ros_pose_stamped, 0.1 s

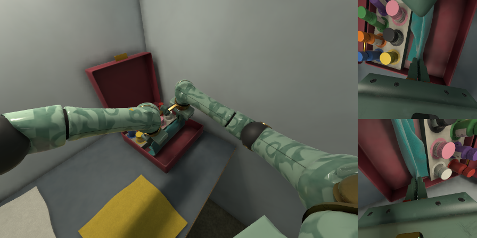R 622 -264 100, 31 -4 -95, 86 43 26, 4. L 544 -117 101, 35 -16 -92, -86 -44 -25, 4. Camera 150 -36 565, 68 -32 -66, -43 -90 0
right_pose: {position: {x: 0.6219, y: -0.2637, z: 0.1003}, orientation: {x: 0.527, y: 0.835, z: 0.068, w: 0.142}}
right_gripper: {position: 0.0040}
left_pose: {position: {x: 0.5443, y: -0.1174, z: 0.1011}, orientation: {x: -0.825, y: 0.530, z: -0.192, w: 0.029}}
left_gripper: {position: 0.0041}

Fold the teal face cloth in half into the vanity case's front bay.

right_pose: {position: {x: 0.6120, y: -0.2691, z: 0.0889}, orientation: {x: 0.527, y: 0.835, z: 0.069, w: 0.142}}
right_gripper: {position: 0.0017}
left_pose: {position: {x: 0.5344, y: -0.1227, z: 0.0898}, orientation: {x: -0.824, y: 0.530, z: -0.195, w: 0.033}}
left_gripper: {position: 0.0016}
